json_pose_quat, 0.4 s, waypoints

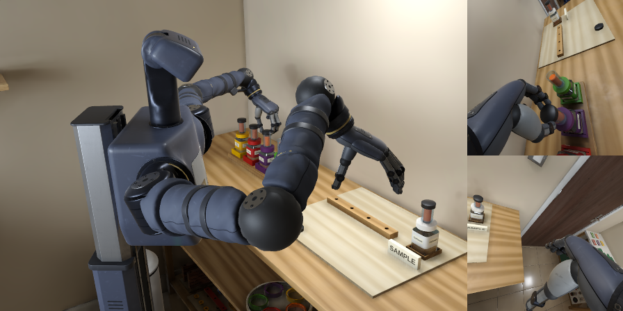R 486 -148 389, 0 0 -100, 100 0 0, 96, tips 15 -12 123, 21 106 124, 4 106 125, -13 107 122, -28 104 102. L 257 744 184, 0 0 -100, -87 50 0, 30, tips 15 -24 124, 24 -69 125, 6 -68 125, -10 -42 56, -22 -42 51. Base. Camera 323 -1098 857, -10 92 -39, 99 9 -5
{"right": {"position": [0.486, -0.148, 0.389], "rotation": [0.000, -0.707, -0.707, 0.000], "gripper": 0.096, "thumb": [0.015, -0.012, 0.123], "index": [0.021, 0.106, 0.124], "middle": [0.004, 0.106, 0.125], "ring": [-0.013, 0.107, 0.122], "little": [-0.028, 0.104, 0.102]}, "left": {"position": [0.257, 0.744, 0.184], "rotation": [0.003, -0.501, 0.866, 0.001], "gripper": 0.030, "thumb": [0.015, -0.024, 0.124], "index": [0.024, -0.069, 0.125], "middle": [0.006, -0.068, 0.125], "ring": [-0.010, -0.042, 0.056], "little": [-0.022, -0.042, 0.051]}, "base": [0.000, 0.000, 0.000]}

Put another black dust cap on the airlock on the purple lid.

{"left": {"position": [0.257, 0.743, 0.184], "gripper": 0.017, "thumb": [0.014, -0.023, 0.124], "little": [-0.021, -0.041, 0.051]}}
